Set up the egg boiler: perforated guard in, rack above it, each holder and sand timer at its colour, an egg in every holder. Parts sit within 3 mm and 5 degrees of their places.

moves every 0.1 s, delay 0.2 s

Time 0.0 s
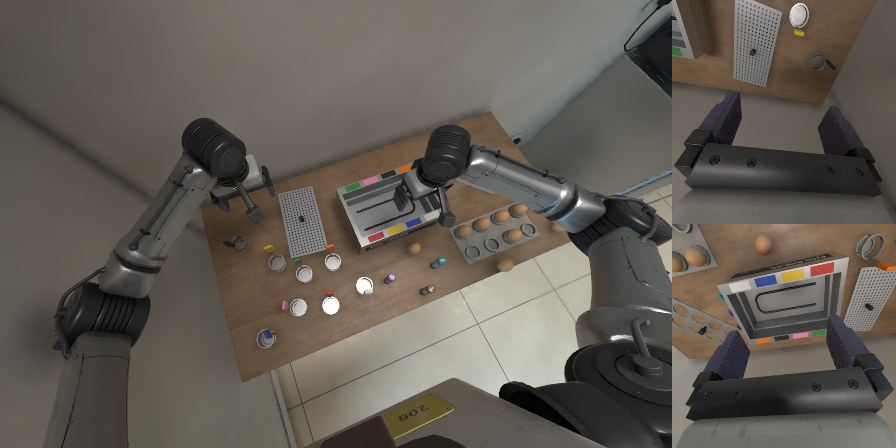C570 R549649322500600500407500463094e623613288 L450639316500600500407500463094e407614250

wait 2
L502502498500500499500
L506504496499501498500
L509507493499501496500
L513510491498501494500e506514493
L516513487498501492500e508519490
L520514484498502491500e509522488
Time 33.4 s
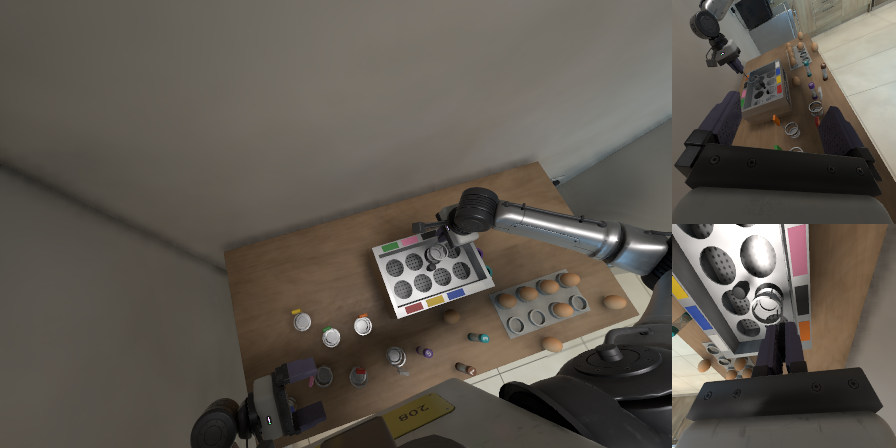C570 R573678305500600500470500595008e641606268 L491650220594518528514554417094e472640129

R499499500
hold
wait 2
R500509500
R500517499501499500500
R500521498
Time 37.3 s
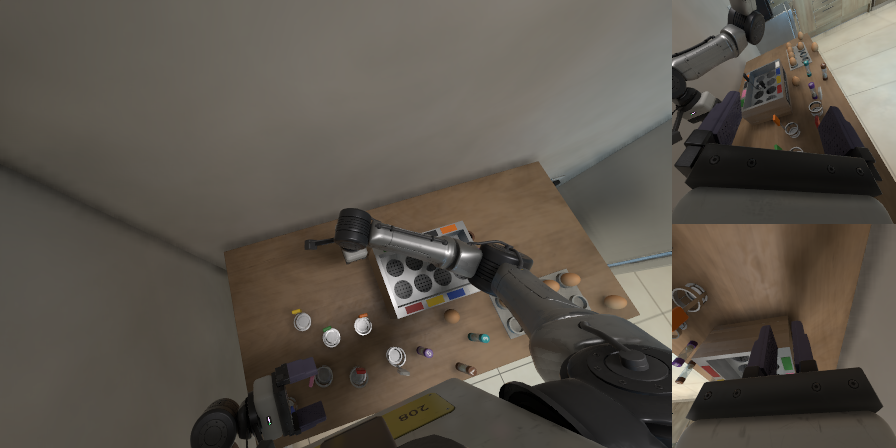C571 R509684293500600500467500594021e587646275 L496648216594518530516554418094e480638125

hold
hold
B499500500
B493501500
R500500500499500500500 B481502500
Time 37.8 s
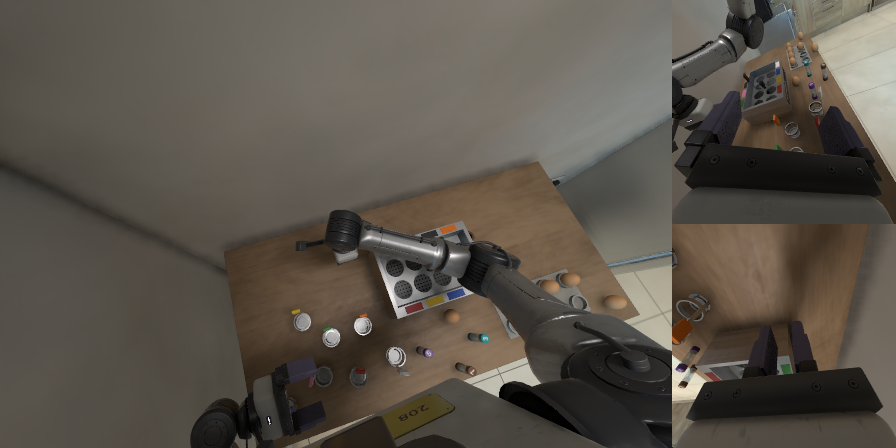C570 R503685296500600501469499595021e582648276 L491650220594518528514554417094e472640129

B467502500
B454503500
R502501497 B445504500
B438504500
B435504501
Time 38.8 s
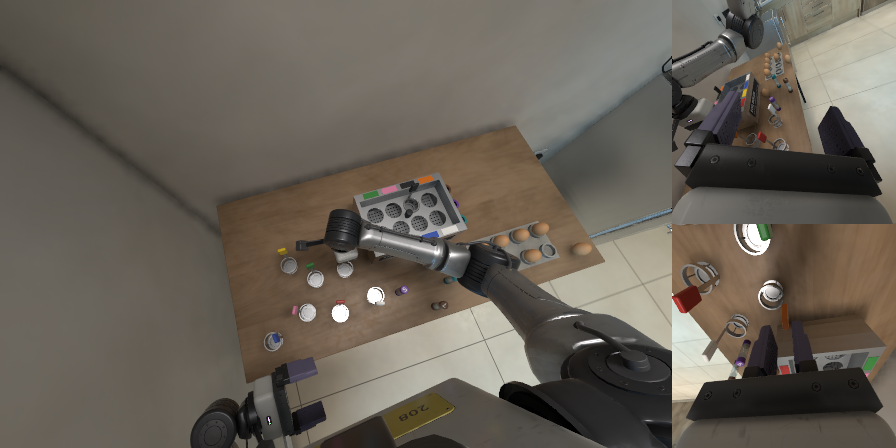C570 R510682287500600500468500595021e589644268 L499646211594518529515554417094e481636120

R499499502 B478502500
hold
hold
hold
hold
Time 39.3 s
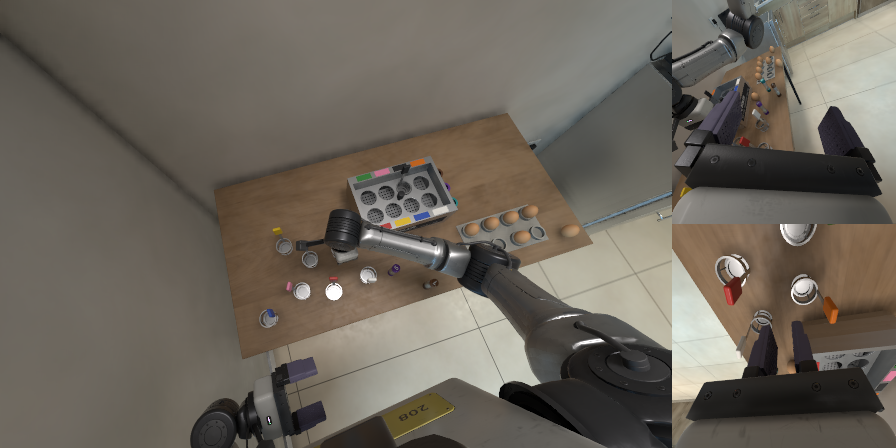C570 R507685294500600500469500595021e586648274 L496650217594518529515554417094e478640127

hold
hold
hold
R500494503500500500509
R499489506
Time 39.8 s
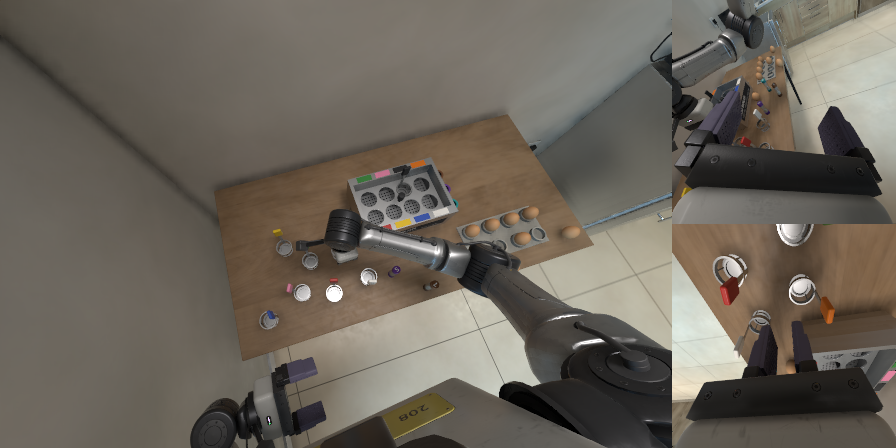C570 R508685293500600500469500595021e586648274 L496650217594518529515554417094e478640126

R497491513500502500500
R496500520500503500500
R495510525500504500500
R495515527500505500500
R496515525501504500500
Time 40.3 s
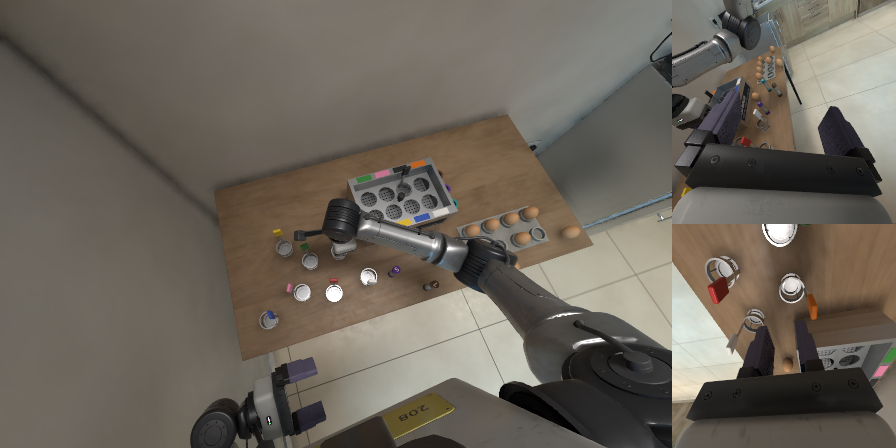C570 R506684301500600500472501596030e584647277 L496650217594518529515554417094e478640126

R497512520501502500500
R499507510
R499502503
hold
hold
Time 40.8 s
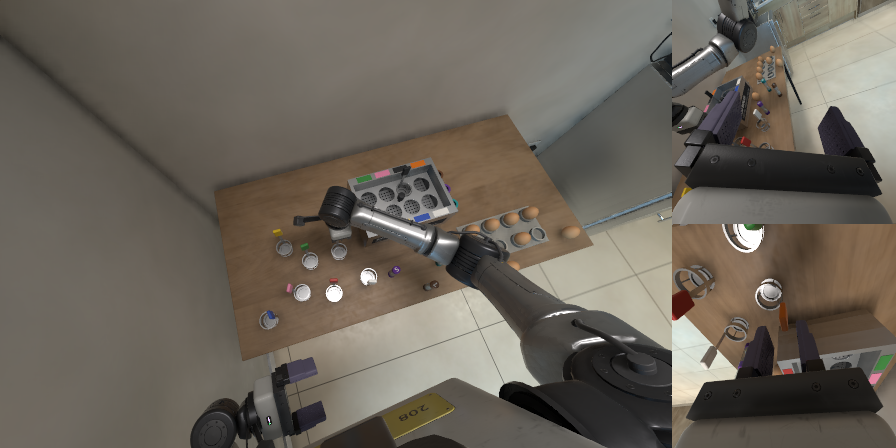C570 R505689309500600500476500597030e580646278 L496650217594518529515554417094e478640126

hold
hold
R500500501
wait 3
R500508500500501500500
R500517499e500501498
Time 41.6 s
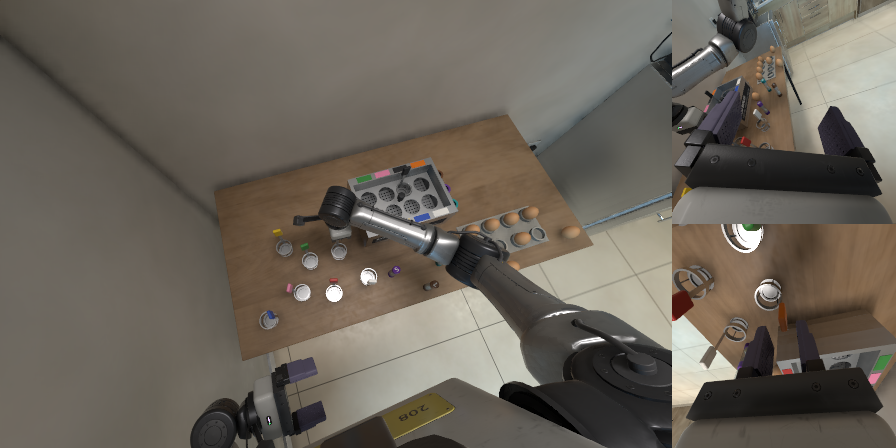C570 R505689309500600500476500597030e580646278 L496650217594518529515554417094e478640126

R500523499500501500500
R501523500500501500500
R500520500
R500515499
R500508499
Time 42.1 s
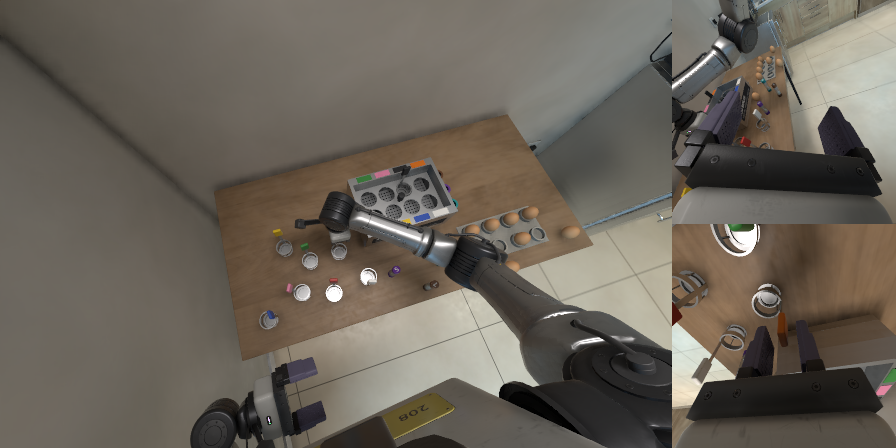C570 R505699309500600500478500597030e579647276 L496650217594518529515554417094e478640126

R500503500
hold
R500500500500500500470
hold
hold
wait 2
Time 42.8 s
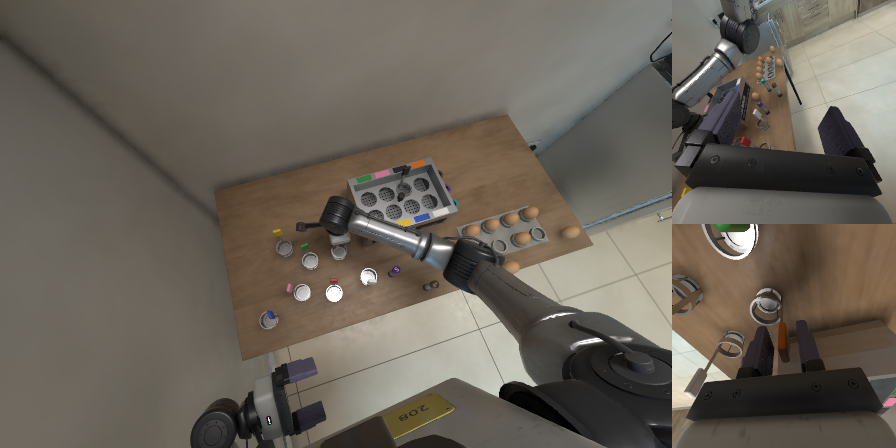C570 R505702309500600500477500597030e579648276 L496650217594518529515554417094e478640126

hold
hold
hold
hold
hold
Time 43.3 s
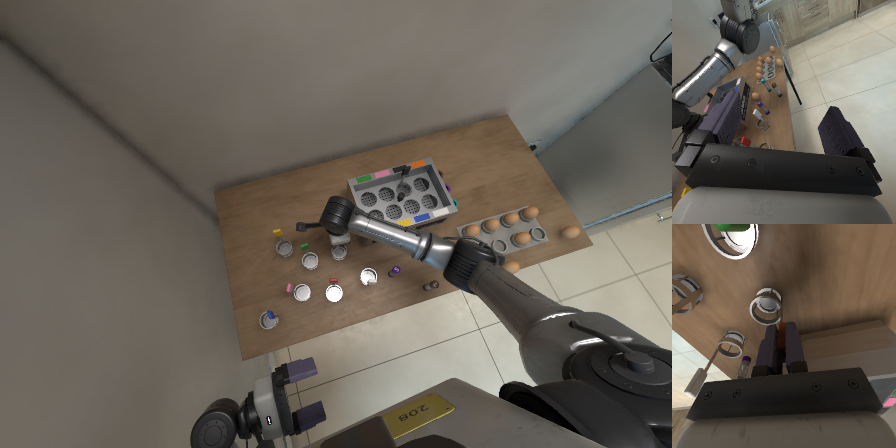C570 R505702309500600500477500597008e579648276 L496650217594518529515554417094e478640126

R500490501
R501479501
R502467503
R505458504e509491512
R510453508e512488516
R516452513
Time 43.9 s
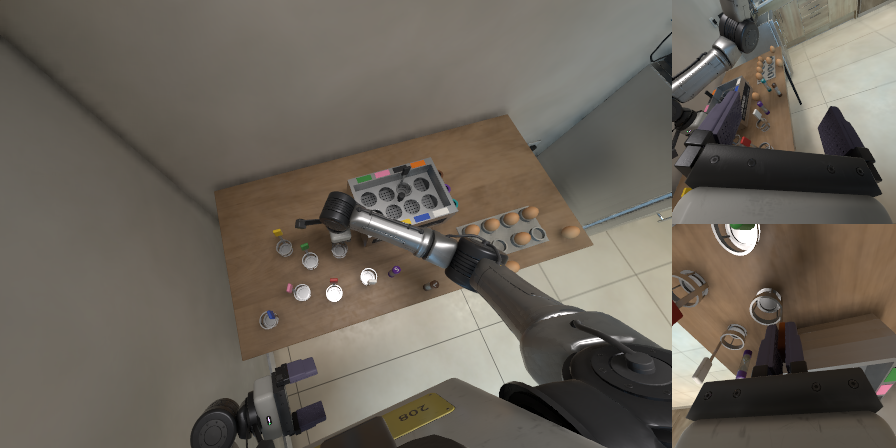C570 R505692310500600500477500597008e581646279 L496650217594518529515554417094e478640126

R523455518
R527460522
R532467526500499500500
R536472529
R540477531500498500500e529479511
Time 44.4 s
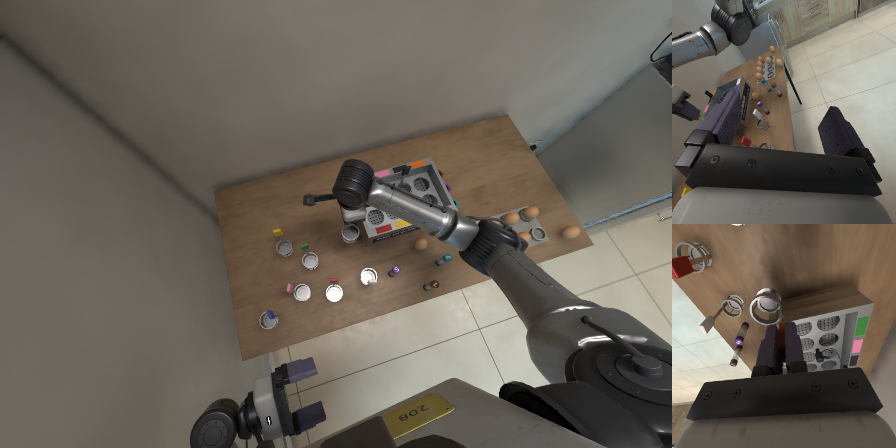C570 R516669318500600500477500597008e590638286 L496650217594518529515554417094e478640126

R541483533e529478510
R542488534500498500500
R543491534
R543493534500499500500
R543494534500499500500
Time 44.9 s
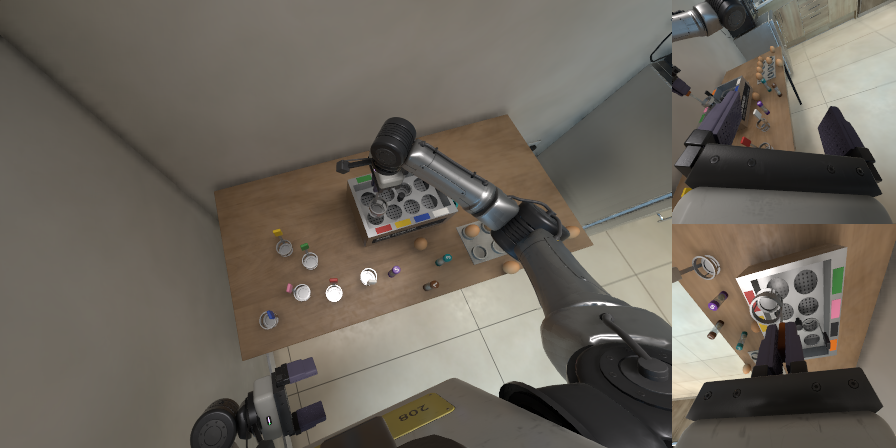C570 R536659335500600500474500597008e605628290 L496650217594518529515554417094e478640126

R543494534500498500500
R543495534
R543500534500498499500
R541507533
R536517529
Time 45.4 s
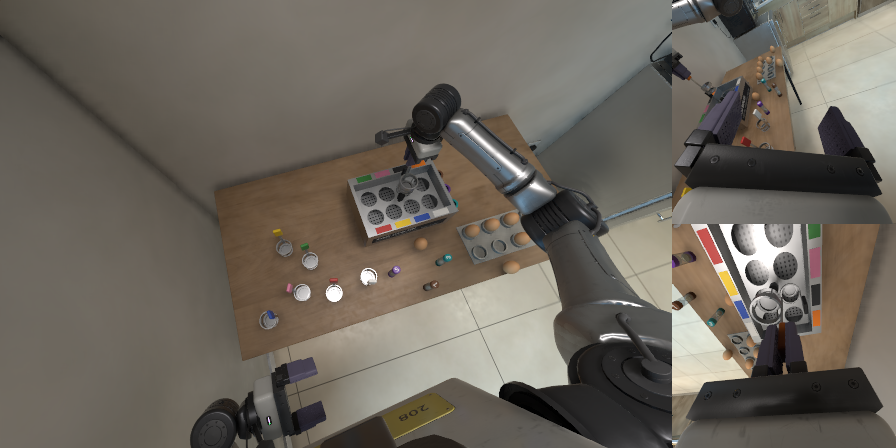C570 R559656353499600500472500596008e613620292 L496650217594518529515554417094e478640126

R529528523
R519537515
R511541508e493507499
R505536504
R501526501
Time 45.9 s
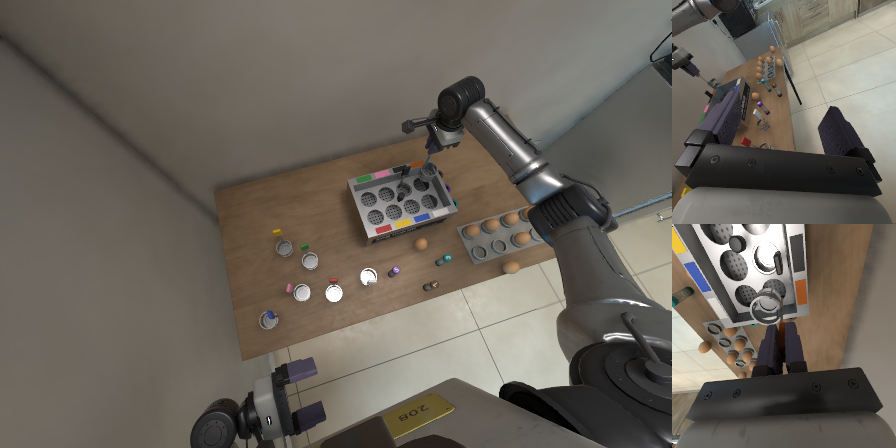C570 R574669365500600499471501596008e612620293 L496650217594518529515554417094e478640126

R499514500
hold
hold
hold
R499509500500499501500
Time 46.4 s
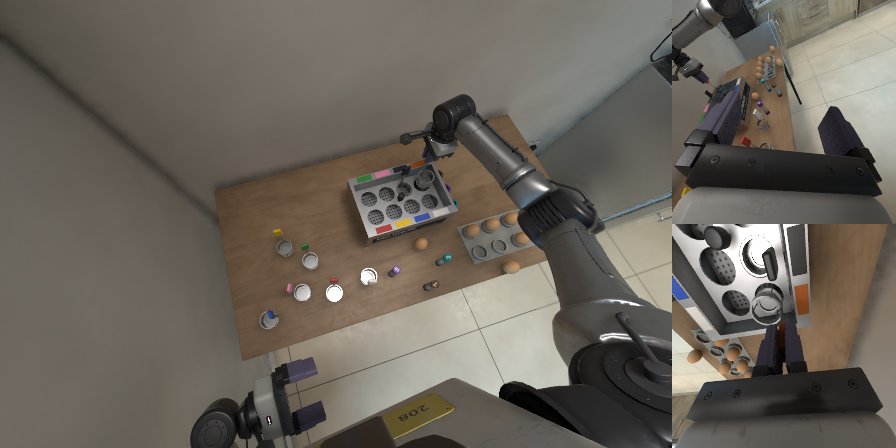C570 R575678365500600500471500596008e610622292 L496650217594518529515554417094e478640126

R499517499
R499522498500499500500
R500520499
R500516500
R500511501
